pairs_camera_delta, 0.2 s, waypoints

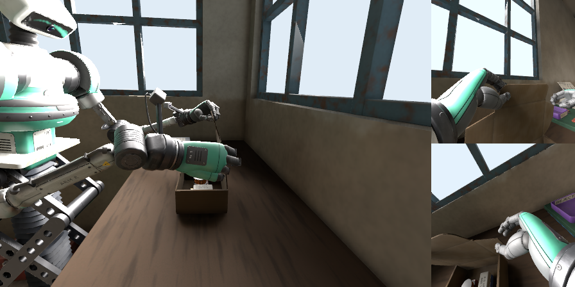R 12 37 508, 28 21 94, 95 4 -30, 26, tips 15 27 124, 24 67 125, 6 68 125, -10 40 66, -22 39 60. L -9 -91 759, 43 54 -72, -65 74 16, 0, tips 21 -43 123, 25 -57 126, 8 -50 124, -10 -40 60, -21 -39 55. Base. Camera 360, 2 -97 -25

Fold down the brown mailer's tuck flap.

R: position x=+1 y=+1 z=+0 rotation rx=+0.0 ry=+0.0 rz=+0.1 thumb thumb_x=+0 thumb_y=+0 thumb_z=+0 index index_x=+0 index_y=+0 index_z=+0 middle middle_x=+0 middle_y=+0 middle_z=+0 ring ring_x=+0 ring_y=+0 ring_z=+0 little little_x=+0 little_y=+0 little_z=+0 | L: position x=-3 y=+15 z=+2 rotation rx=+1.2 ry=+3.2 rz=-13.6 grip=+1 thumb thumb_x=-5 thumb_y=-24 thumb_z=-12 index index_x=-5 index_y=+20 index_z=-9 middle middle_x=-4 middle_y=+12 middle_z=-7 ring ring_x=+0 ring_y=-1 ring_z=-3 little little_x=+0 little_y=+0 little_z=-1 | base forward=+0 left=+0 turn_left=+0.0
